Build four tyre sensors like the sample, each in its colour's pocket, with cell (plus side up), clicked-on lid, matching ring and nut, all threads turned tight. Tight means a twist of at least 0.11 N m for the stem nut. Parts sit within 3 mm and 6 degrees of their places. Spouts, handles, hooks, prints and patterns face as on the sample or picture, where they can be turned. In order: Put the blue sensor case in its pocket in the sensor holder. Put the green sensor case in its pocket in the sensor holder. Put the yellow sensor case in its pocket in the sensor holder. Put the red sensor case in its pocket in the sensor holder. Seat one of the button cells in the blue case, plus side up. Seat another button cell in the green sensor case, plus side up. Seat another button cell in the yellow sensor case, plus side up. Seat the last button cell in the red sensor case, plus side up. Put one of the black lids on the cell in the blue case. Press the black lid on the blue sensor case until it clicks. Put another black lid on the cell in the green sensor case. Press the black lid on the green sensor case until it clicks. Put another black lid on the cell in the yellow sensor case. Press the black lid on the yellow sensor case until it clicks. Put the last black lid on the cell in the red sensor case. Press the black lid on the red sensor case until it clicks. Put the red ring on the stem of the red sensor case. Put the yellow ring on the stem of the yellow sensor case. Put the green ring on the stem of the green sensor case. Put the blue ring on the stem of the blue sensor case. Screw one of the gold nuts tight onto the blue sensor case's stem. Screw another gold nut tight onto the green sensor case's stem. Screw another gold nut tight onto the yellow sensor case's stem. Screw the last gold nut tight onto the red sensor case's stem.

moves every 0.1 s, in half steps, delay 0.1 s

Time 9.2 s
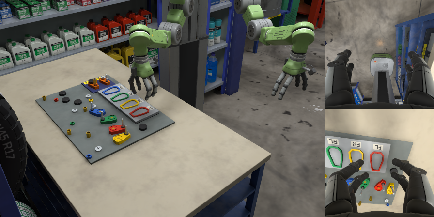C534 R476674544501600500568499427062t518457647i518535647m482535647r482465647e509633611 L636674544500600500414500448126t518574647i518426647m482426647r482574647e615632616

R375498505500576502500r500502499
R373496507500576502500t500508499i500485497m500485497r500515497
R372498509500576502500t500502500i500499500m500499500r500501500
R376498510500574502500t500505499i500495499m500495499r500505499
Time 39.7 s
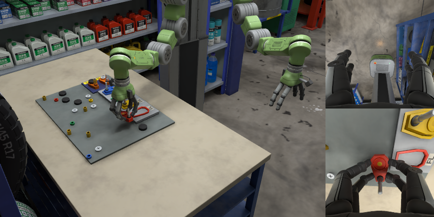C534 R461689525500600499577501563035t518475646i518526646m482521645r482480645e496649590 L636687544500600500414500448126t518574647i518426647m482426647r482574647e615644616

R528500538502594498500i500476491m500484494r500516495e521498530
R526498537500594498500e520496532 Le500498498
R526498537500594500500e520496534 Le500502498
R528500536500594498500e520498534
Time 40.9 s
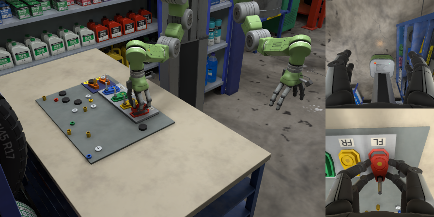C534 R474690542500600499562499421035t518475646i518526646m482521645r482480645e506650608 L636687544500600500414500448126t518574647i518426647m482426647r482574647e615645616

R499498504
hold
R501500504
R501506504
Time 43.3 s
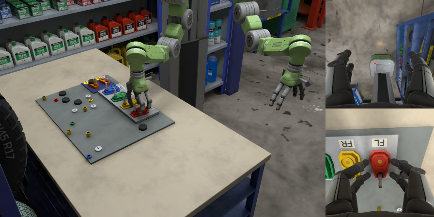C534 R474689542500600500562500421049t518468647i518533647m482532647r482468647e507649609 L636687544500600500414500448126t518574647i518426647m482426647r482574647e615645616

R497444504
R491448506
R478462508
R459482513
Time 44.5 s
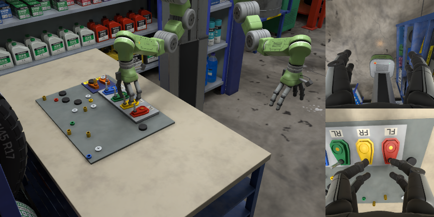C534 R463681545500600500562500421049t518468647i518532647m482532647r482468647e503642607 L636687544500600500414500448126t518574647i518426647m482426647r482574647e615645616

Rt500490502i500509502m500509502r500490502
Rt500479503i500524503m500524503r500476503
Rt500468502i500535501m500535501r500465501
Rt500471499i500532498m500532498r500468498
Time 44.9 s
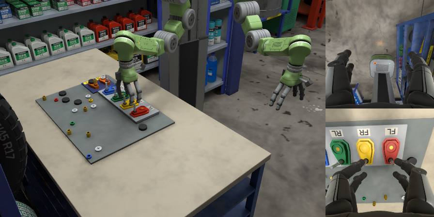C534 R463681545500600500562500421079t518453649i518548650m482547650r482453650e503642607 L636687544500600500414500448126t518574647i518426647m482426647r482574647e615645616

hold
Rt500488497
Rm500503499
Rt500497499
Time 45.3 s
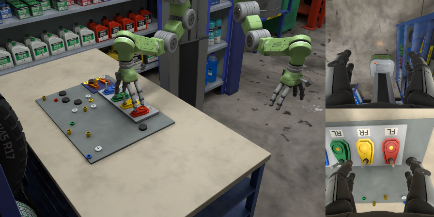C534 R463681545500600500562500421126t518427647i518573647m482573647r482427647e503642607 L636687544500600500414500448126t518574647i518426647m482426647r482574647e615645616

Rt500501499
R498496502500494500500t500508500i500495499m500495499r500505499
R491492502500486500500t500513500i500489499m500489499r500511499
R481488505500468500500t500512500i500489499m500489499r500510499
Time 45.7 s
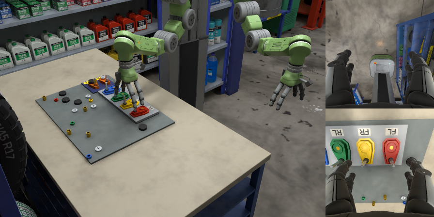C534 R462680545500600500565500424119t518433647i518567647m482567647r482433647e503641606 L636687544500600500414500448126t518574647i518426647m482426647r482574647e615645616

R470488507500448500500t500509500i500489500m500489500r500511500
R460490509500430500500t500506500i500488500m500488500r500512500
R453496512500416500500t500504500i500488500m500488500r500512500
R448498515500410500500t500505500i500488500m500488500r500511500
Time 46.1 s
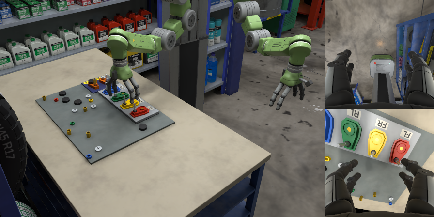C534 R456679546500600500589500455096t518443647i518555647m482555647r482445647e501638605 L636687544500600500414500448126t518574647i518426647m482426647r482574647e615645616

R448498517500408502500t500506500i500488496m500488496r500512496e479488492
R448498519500408502500t500508500i500488491m500488491r500512492e477496492
R447498521500408502500t500508500i500487486m500487486r500513487e477496494
R447500525500408500500t500509497i500488488m500488488r500512488e474496495
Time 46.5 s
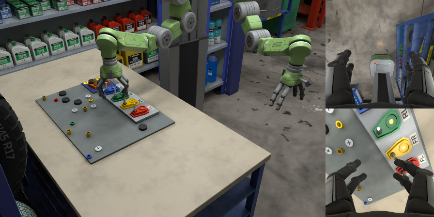C534 R445679549500600500598500518072t518451647i518539641m482539641r482461641e496635604 L636687544500600500414500448126t518574647i518426647m482426647r482574647e615645616

R446506527500406500500t500509493i500490492m500490492r500510491
R444514528500406502500t500509490i500497497m500497497r500503496
R444524530498408502500t500511487i500497499m500497499r500502499
R446534531500414502500t500511490r500502500
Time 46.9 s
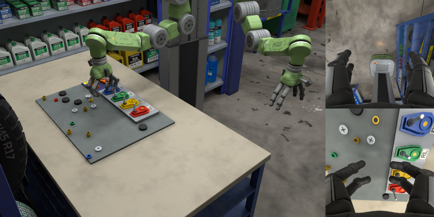C534 R433681554500600500566500575050t518463638i518528631m482528631r482471631e491634603 L636687544500600500414500448126t518574647i518426647m482426647r482574647e615645616

R452542528500422502500t500507497
R464546520500440502500t500499504i500493498m500493498r500507498
R477546514500460500500t500495503i500499500m500499500r500501500
R488542510500478500500t500501497
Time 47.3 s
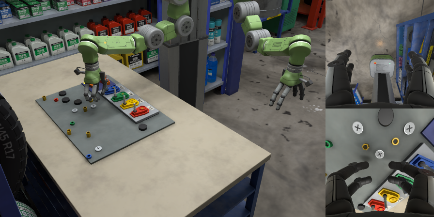C534 R424692559501600500519499598040t518468635i518524630m482524630r482476630e486635603 L636687544500600500414500448126t518574647i518426647m482426647r482574647e615645616

R495536505i500503501m500503501
R502528502
R502518502t500503499
R502508502
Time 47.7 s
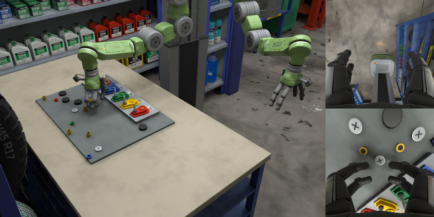C534 R423698559501600500515499599039t518471631i518526631m482526631r482474631e486637603 L636687544500600500414500448126t518574647i518426647m482426647r482574647e615645616

hold
hold
R502500502
R502504502
R502508502
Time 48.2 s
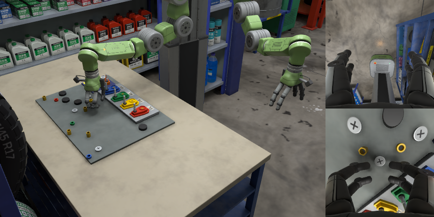C534 R423699559500600500515500599037t518473631i518527631m482527631r482474631e486638603 L636687544500600500414500448126t518574647i518426647m482426647r482574647e615645616

R500514502
R500520502
R501520504
R500514502498500502500t500503500i500497500m500497500r500503500
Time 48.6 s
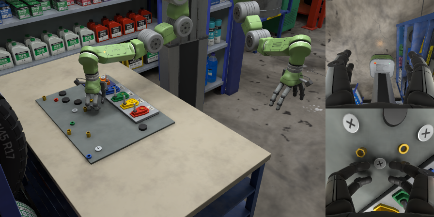C534 R423703559500600500515500599037t518473631i518527631m482527631r482474631e486640603 L636687544500600500414500448126t518574647i518426647m482426647r482574647e615645616

R500510502t500505500i500495500m500495500r500505500
R502506502m500495500r500505500
Rt500503500i500495500m500495500r500505500
Rt500502500i500495500m500495500r500505500
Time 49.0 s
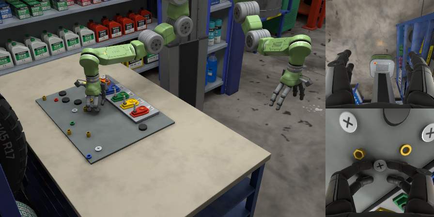C534 R423704559500600500516500599029t518478631i518522630m482522630r482478630e486641604 L636687544500600500414500448126t518574647i518426647m482426647r482574647e615645616

Rt500502500
R500500502t500503500i500497500m500497500
Rt500499500i500499500m500499500
R500492502t500501498i500496498m500497498r500503498
R501482504i500494498m500496498r500504498
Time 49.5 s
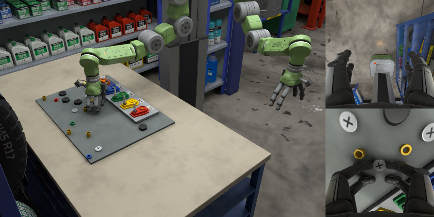C534 R423704559500600500516500599024t518480631i518519631m482518630r482482630e486641604 L636687544500600500414500448126t518574647i518426647m482426647r482574647e615645616

R502464502t500504499i500494498m500495498r500505498
R501446504r500504499
R506428513500494500500t500505499
R515422529500488500500i500494498m500498500r500502500
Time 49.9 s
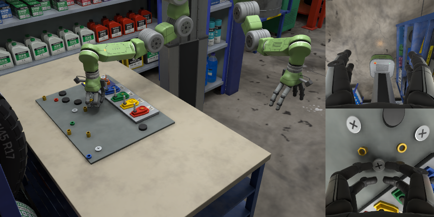C534 R423698559500600499515501599022t518479630i518518630m482514628r482487628e486638604 L636687544500600500414500448126t518574647i518426647m482426647r482574647e615645616

R529426552500478498500e529484528
R543436577502468498500t500503499i500495499m500500501r500500501e543498541
R557456600502460498500t500502499i500496499m500502501r500498501e562510552
R563474611502454498500i500497499e575518557 Le500498498
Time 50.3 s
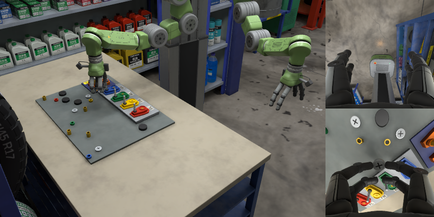C534 R428683569499600499501501600022t518480631i518518631m482512628r482489629e493635610 L636687544500600500414500448126t518574647i518426647m482426647r482574647e615645616

R560494607500456498500t500501499m500503501r500497501e572524550 Le500496498
R550508593502462498500e564524538 Le500494500
R537528566502472498500i500498499e548522525
R521538540502482498500e532522514 Le500500500
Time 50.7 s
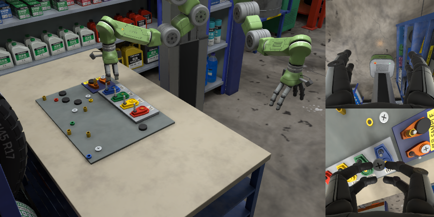C534 R440680589499600499471501596023t518479631i518518631m482515629r482486630e508640620 L636687544500600500414500448126t518574647i518426647m482426647r482574647e615645616

R510544520t500501500
R504542509502496498500m500501501
R501532504
R499518504
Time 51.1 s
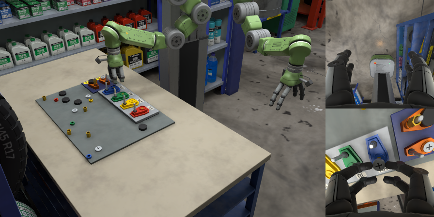C534 R443689594500600500463500593023t518479631i518518631m482515630r482486630e512644622 L636687544500600500414500448126t518574647i518426647m482426647r482574647e615645616

R500508502
hold
hold
hold
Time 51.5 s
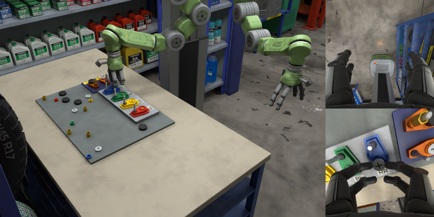C534 R443691594500600500463500593023t518479631i518518631m482516630r482486630e512646622 L636687544500600500414500448126t518574647i518426647m482426647r482574647e615645616

R501506504
R501514504
R502516502
R500514502
R500510502
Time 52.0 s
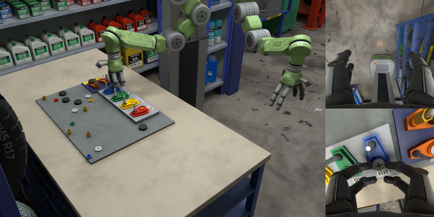C534 R443694594500600500463500593023t518479631i518518631m482516630r482486630e513647623 L636687544500600500414500448126t518574647i518426647m482426647r482574647e615645616

R500506502
Rt500500501i500499500
Rt500499501i500501500
Rt500498501m500502500r500498500
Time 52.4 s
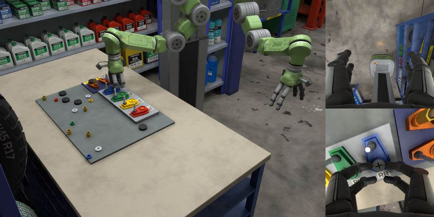C534 R443695594499600500463500593023t518479630i518518631m482516630r482486630e513647623 L636687544500600500414500448126t518574647i518426647m482426647r482574647e615645616

Rt500497501i500502500m500503500r500497500
Rt500496501i500503500m500504500r500496500
R502500502t500493501i500505500m500507500r500492500
Rt500493501
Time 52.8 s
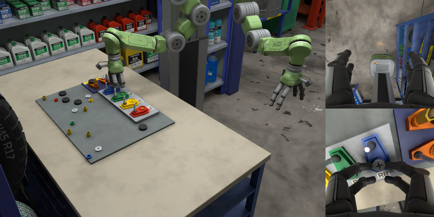C534 R443695594499600500463500593027t518478630i518521631m482518631r482483630e513647623 L636687544500600500414500448126t518574647i518426647m482426647r482574647e615645616

Rt500499499i500503499
Rt500502499m500502500r500497501
R500494502
R502486502t500505500i500498500m500498500r500501501
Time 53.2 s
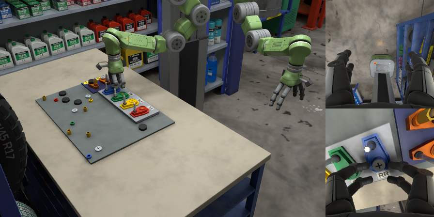C534 R443695594500600500463500593035t518474630i518525631m482524631r482476630e513647623 L636687544500600500414500448126t518574647i518426647m482426647r482574647e615645616

R504482503t500510500i500492500m500492500r500507500
R504484501t500513500i500488500m500488500r500512500
R504490499i500488500m500488500r500512500
Rt500506500i500495500m500495500r500505500
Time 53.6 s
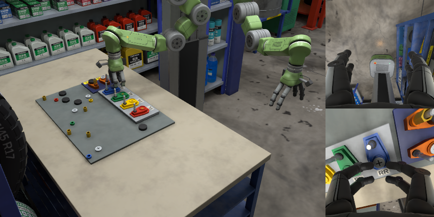C534 R443693594500600500463500593019t518483630i518519631m482518631r482481631e513646623 L636687544500600500414500448126t518574647i518426647m482426647r482574647e615645616

Rt500499500i500496500m500496500r500504500
R499502504t500499500
R499504504t500498500i500498499m500498499r500502499
R500506502t500505497i500491495m500491495r500509495
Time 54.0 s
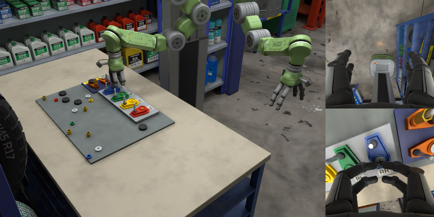C534 R444692594500600500463500593009t518487630i518512631m482511631r482488631e513646623 L636687544500600500414500448126t518574647i518426647m482426647r482574647e615645616

R502508502t500503500i500499500m500499500r500501500
R502510502t500504498i500494497m500494497r500506497
R500512502t500499502i500504503m500504502r500497502
R500514502
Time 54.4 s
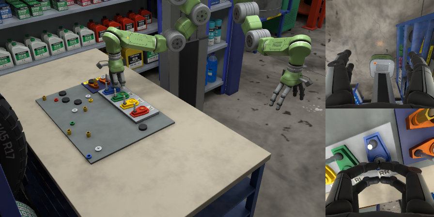C534 R444694594500600500463500593000t518491628i518506628m482507629r482493629e513647623 L636687544500600500414500448126t518574647i518426647m482426647r482574647e615645616

R500516502i500506504
R500520502t500498503i500506504
R499522504t501497504i500506504
R499522504i500507505
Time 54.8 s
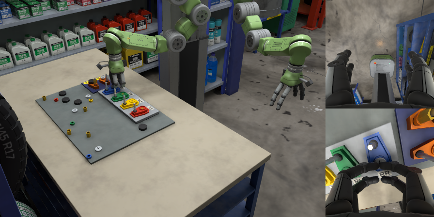C534 R443695594498600500463500593000t518492628i518508628m482510630r482490630e513648623 L636687545500600500414500448126t518574647i518426647m482426647r482574647e615645616

Rt501496505i500507506
Rt500495506i500508506
Rt500494507i500509507
hold
Rt500493508i500510508
R501518504
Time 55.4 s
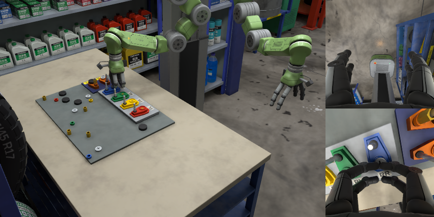C534 R443695594498600499463500593000t519492628i518508628m482511630r482490630e514648623 L636687545500600500414500448126t518574647i518426647m482426647r482574647e615645616

R502512502501502494500t500492508i500511508
R498496498501508494500t500491508i500511508
R494480491501518496500t500489507i500513507m500502500r500498500
R482460478501536496500t500484505i500517504m500507500r500492500
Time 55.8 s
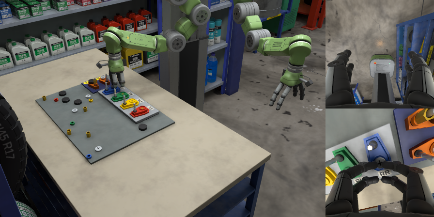C534 R443693593499600499466500594011t519487634i518514634m482511630r482490630e513647623 L636687544500600500414500448126t518574647i518426647m482426647r482574647e615645616

R472440464500554498500t500485500i500515499m500512500r500487500
R462430452500572498500t500491496i500508495m500514500r500485500
R455432445500584500500t500497496i500501495
R448438442500588500500t500501497
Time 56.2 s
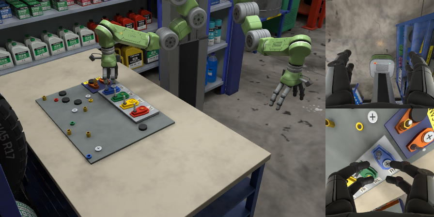C534 R435680583500600500516500599041t519472633i518528632m482524630r482475631e500642616 L636687544500600500414500448126t518574647i518426647m482426647r482574647e615645616

R444448439500590500500t500502498r500498500e429464454
R444466439498590500500t500501498e435468455
R443486443498590502500e441478459
R441512444498590502500e444490459
